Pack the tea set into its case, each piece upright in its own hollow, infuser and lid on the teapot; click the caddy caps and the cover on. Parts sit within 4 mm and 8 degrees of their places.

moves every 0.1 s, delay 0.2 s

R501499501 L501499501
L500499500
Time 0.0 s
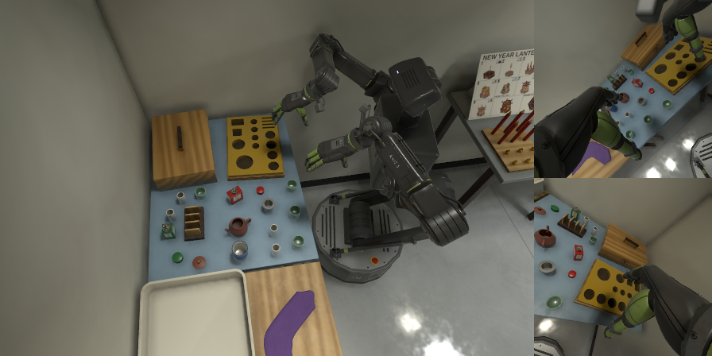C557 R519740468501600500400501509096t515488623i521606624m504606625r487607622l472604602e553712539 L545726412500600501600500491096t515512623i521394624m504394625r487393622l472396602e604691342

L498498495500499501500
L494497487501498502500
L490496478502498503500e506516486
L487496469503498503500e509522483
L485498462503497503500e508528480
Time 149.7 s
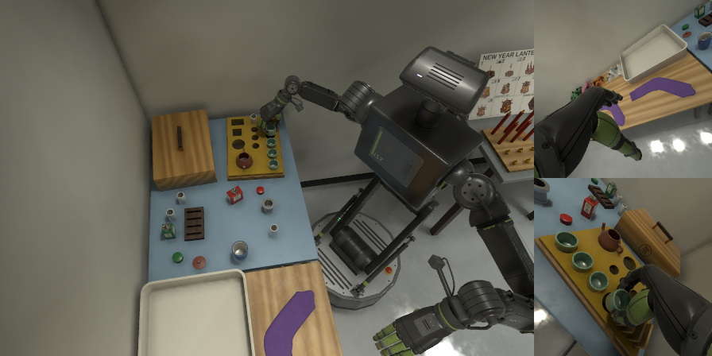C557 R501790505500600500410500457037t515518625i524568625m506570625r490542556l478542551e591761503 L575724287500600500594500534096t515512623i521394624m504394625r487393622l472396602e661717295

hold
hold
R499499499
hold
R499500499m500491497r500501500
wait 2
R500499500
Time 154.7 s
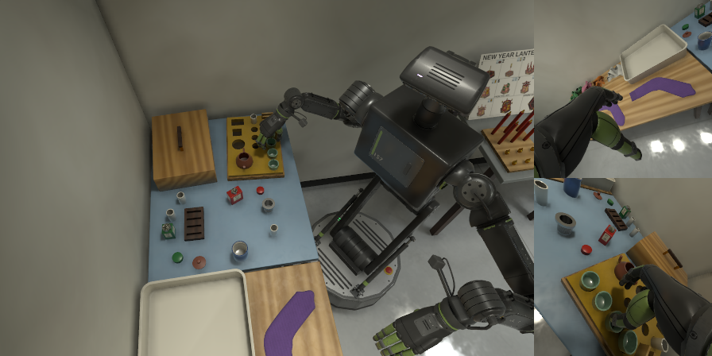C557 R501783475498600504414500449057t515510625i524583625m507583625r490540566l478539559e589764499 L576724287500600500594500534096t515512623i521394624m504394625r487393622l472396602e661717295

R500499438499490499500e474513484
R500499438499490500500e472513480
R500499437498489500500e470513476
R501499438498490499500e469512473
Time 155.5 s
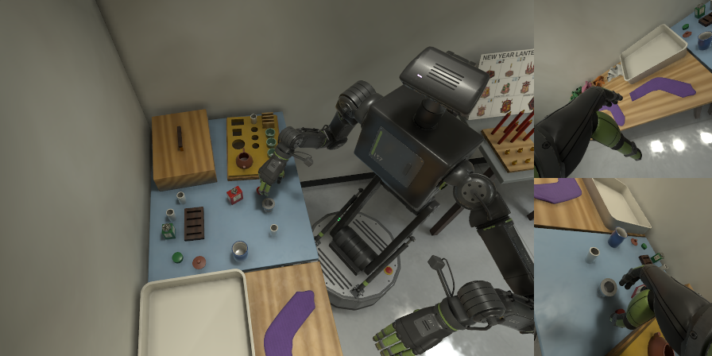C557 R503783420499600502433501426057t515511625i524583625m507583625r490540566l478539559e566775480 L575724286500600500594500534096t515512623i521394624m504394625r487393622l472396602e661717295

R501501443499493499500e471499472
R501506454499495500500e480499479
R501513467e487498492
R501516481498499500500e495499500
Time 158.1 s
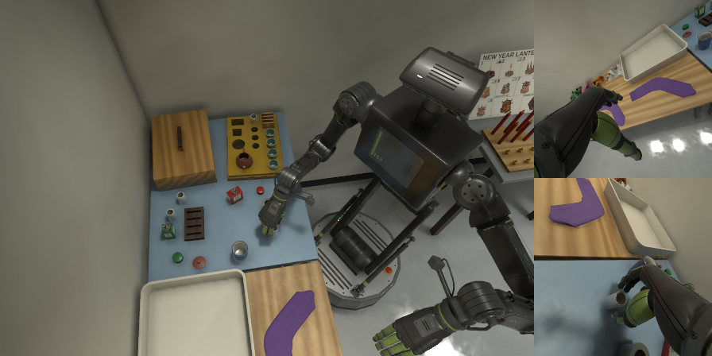C557 R504796387500600500442500418041t515518625i523574625m506574625r490540566l478539559e553777466 L575724286500600500594500534096t515512623i521394624m504394625r487393622l472396602e661717295

Rt500505500i500495500m500495500
Rt500505500i500495500m500495500
Rt500505500i500495500m500495500
Rt500505500i500495500m500495500
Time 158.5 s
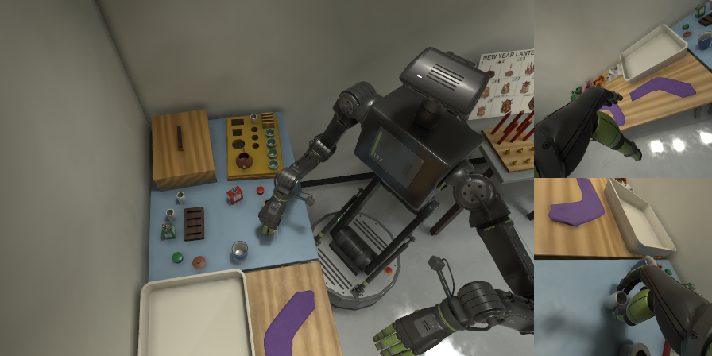C557 R504797387500600500442500418030t515523625i523567625m506568625r490540566l478539559e554777466 L575724286500600500594500534096t515512623i521394624m504394625r487393622l472396602e661717295

Rt500501500i500499500m500495500
Rt500505499i500498499m500499499
Rt501511497i499496498m500497498r500501498l501500499
Rt502517496i499493498m500495497r500500497l501500497
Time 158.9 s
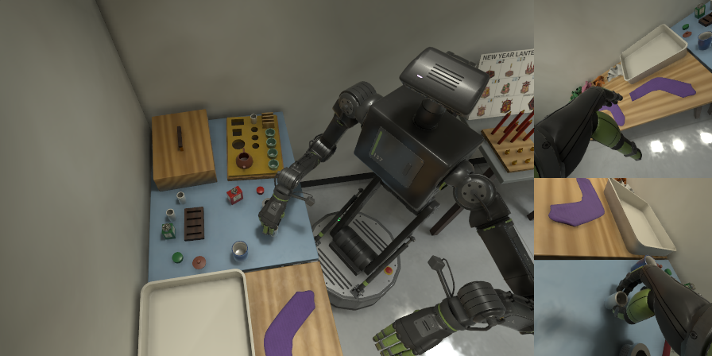C557 R504796387500600500442500418025t515524625i524565626m506564626r490540566l478539559e554777466 L575724286500600500594500534096t515512623i521394624m504394625r487393622l472396602e661717295

Rm500493497r500500497
Rt501515496i499492498r500500497
Ri499491498r500500497l501500498
Rr500500497l501501498
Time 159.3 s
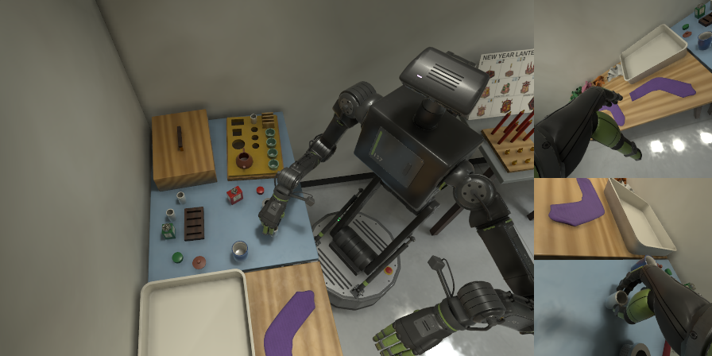C557 R504797387500600500442500418022t515527624i524565625m506564625r490540563l479539557e554777466 L575724286500600500594500534096t515512623i521394624m504394625r487393622l472396602e661717295

R500493502r500500497l500500498
R500486504r500501497l500500498
R499476511
R497468520r500501498l500501498
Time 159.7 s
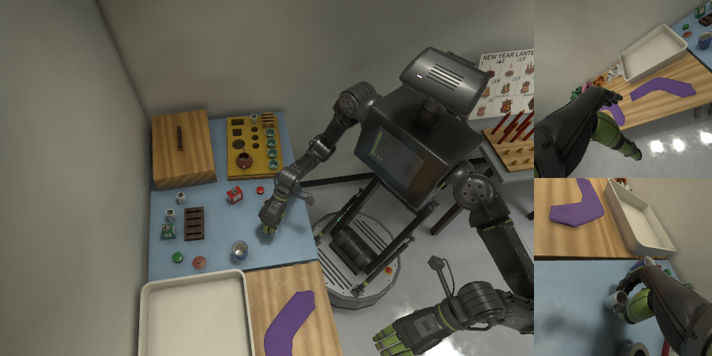C557 R504795387500600500442500418022t515527624i524564626m506564625r490540560l479540554e553777466 L575724286500600500594500534096t515512623i521394624m504394625r487393622l472396602e661717295

R494468536
R492474551
R491481561r500501499l500501499e502490540
R491488564e509489542
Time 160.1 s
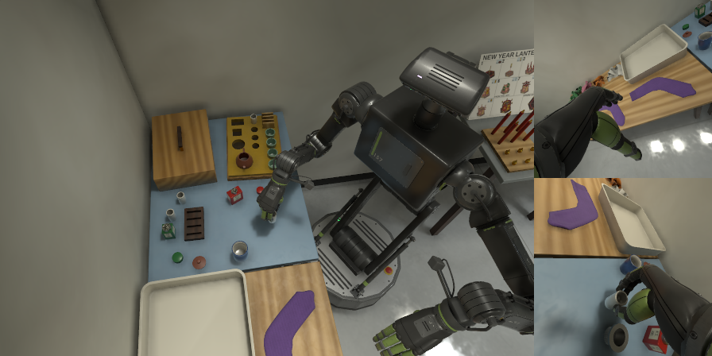C557 R502783398500600500442499418022t515527624i524564626m506564625r490541557l478541552e549775470 L575724286500600500594500534096t515512623i521394624m504394625r487393622l472396602e661717295

R490493563501500499500e514487542
R490495563t502514496r499501499e517485540
R490498563e521485535
R490500564e522487530
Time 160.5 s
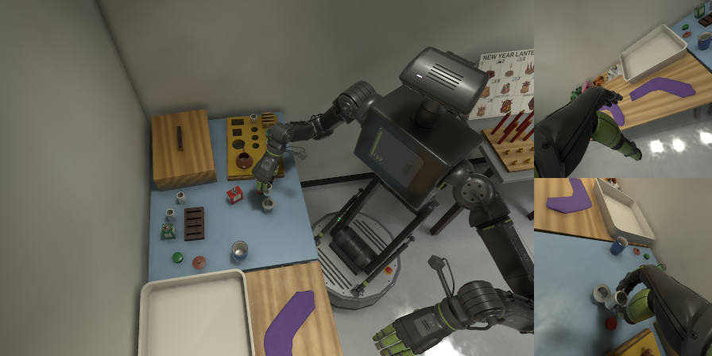C557 R497778425500600500443500418022t515527624i524564626m506564625r490542556l478542551e553770489 L575724286500600500594500534096t515512623i521394624m504394625r487393622l472396602e661717295

R490499563e520487525
R490500564e517488521
R490500563
R490500563
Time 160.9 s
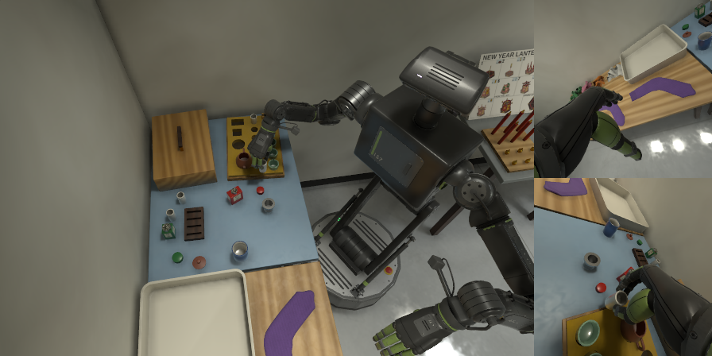C557 R492778452500600500443500418022t515527624i524564626m506564625r490542556l478542551e562764502 L575724286500600500594500534096t515512623i521394624m504394625r487393622l472396602e661717295

R490500563
R491501562
R491504558
R492508551
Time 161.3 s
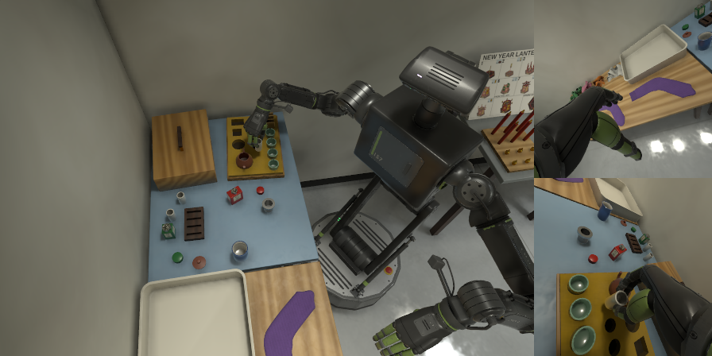C557 R488778479500600500443500418022t515527624i524564626m506564625r490542556l478542551e566759509 L575724287500600500594500534096t515512623i521394624m504394625r487393622l472396602e661717295

R494513538
R496516526
R498515514
R500511504
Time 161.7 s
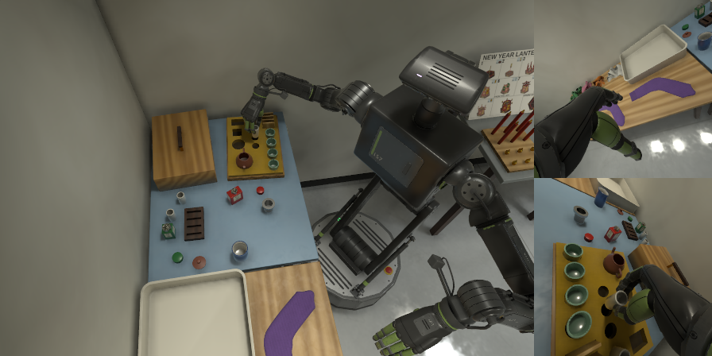C557 R484782499500600499443500418022t515527624i524564626m506564625r490542556l478542551e565755513 L575723287500600500594500534096t515512623i521394624m504394625r487393622l472396602e661717295

hold
R500501499
hold
hold
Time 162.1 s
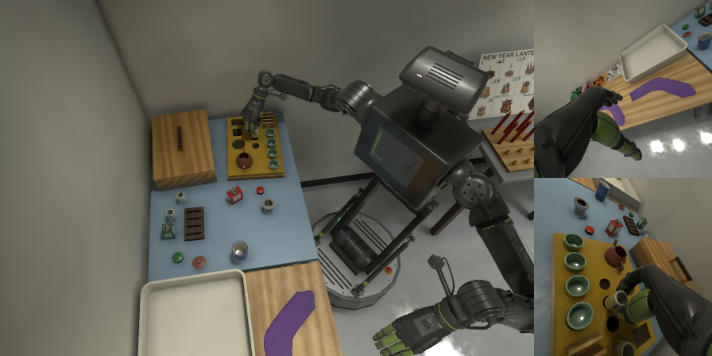C557 R484786501500600500442500418022t515527624i524564626m506564625r490542556l478542551e566756513 L575724287500600500594500534096t515512623i521394624m504394625r487393622l472396602e661717295

hold
R501499500
hold
R501499499
R501499499
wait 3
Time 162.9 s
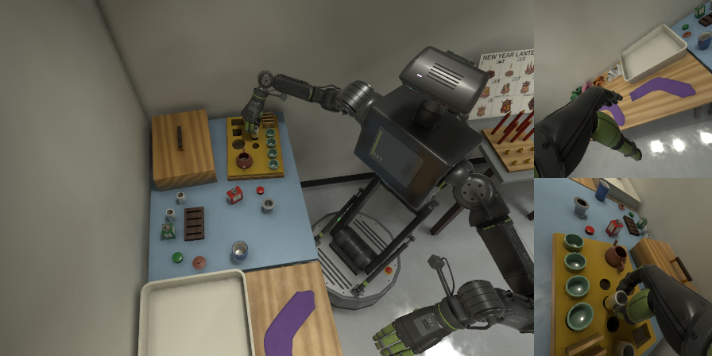C557 R484787501500600500442500418022t515527624i524564626m506564625r490542556l478542551e566756513 L575724287500600500594500534096t515512623i521394624m504394625r487393622l472396602e661717295

R501500500499500500500
R501500500497500499500
R500501500497500499500
R499501500
R498502500
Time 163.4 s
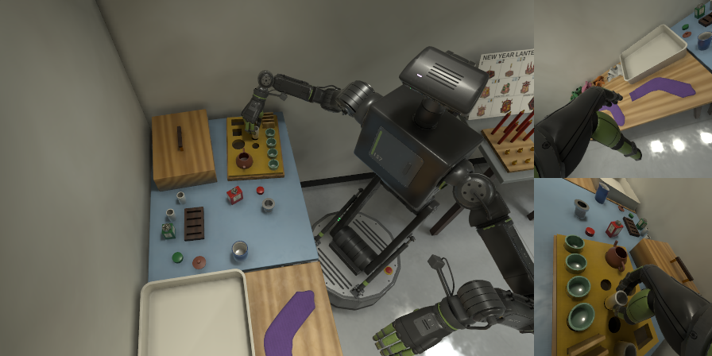C557 R484787501501600498442499418022t515527624i524564626m506564625r490542556l478542551e566756513 L575724287500600500594500534096t515512623i521394624m504394625r487393622l472396602e661717295

R498502500
R499503499
R500504499
R501505500
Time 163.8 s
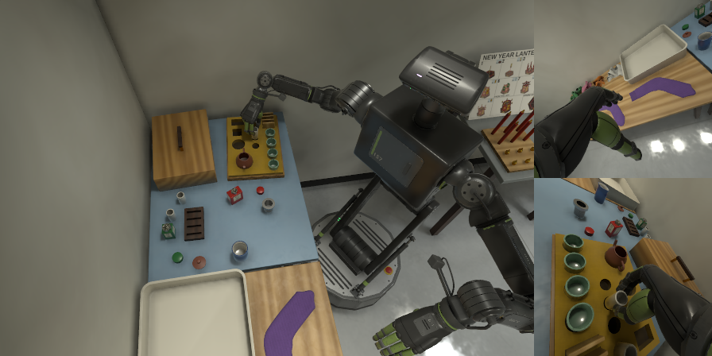C557 R483788501501600497442498418022t515527624i524564626m506564625r490542556l478542551e565756513 L575724287500600500594500534096t515512623i521394624m504394625r487393622l472396602e661717295

R501505500
R501504500
R500504500
R500504500
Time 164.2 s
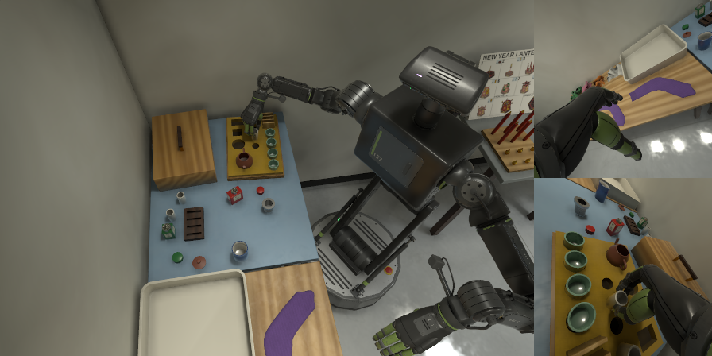C557 R484791501501600497442498418022t515527624i524564626m506564625r490542556l478542551e565757512 L575724287500600500594500534096t515512623i521394624m504394625r487393622l472396602e661717295

R500504500
R500505500
R500505500
R501503500
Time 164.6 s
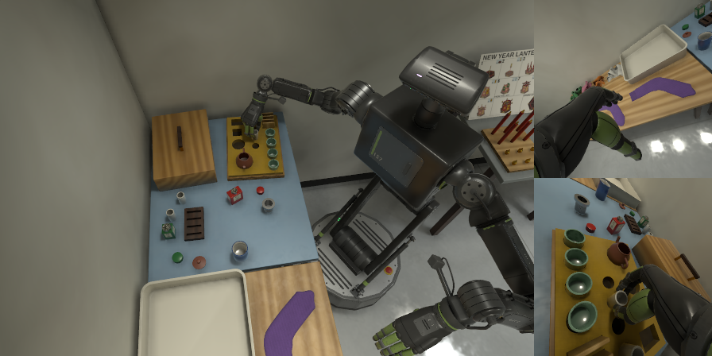C557 R484793501501600497442498418022t515527624i524564626m506564625r490542556l478542551e566757511 L575724287500600500594500534096t515512623i521394624m504394625r487393622l472396602e661717295

R501503500
hold
hold
R500500500t503515496i498491497m500495498r500501500
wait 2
